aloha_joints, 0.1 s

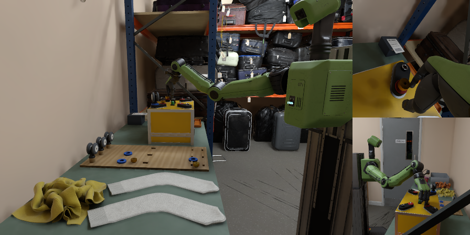R joints 64 52 57 -98 31, 504 -677 238, -3 -1 -100, 26 -97 0, 17, tips 15 24 125, 15 70 125, 6 44 74, -10 40 66. Torso joints 628. Base. Camera 704 724 391, -16 -97 -20, -99 17 0
[1.114, 0.900, 0.990, -1.711, 0.550, 0.18, 0.015, 0.024, 0.125, 0.015, 0.070, 0.125, 0.006, 0.044, 0.074, -0.010, 0.040, 0.066, 0.628, 0.000, 0.000, 0.000]

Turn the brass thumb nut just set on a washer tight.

[1.108, 0.901, 0.998, -1.724, 0.559, 0.16, 0.015, 0.024, 0.125, 0.015, 0.067, 0.125, 0.006, 0.044, 0.073, -0.010, 0.040, 0.066, 0.628, 0.000, 0.000, 0.000]
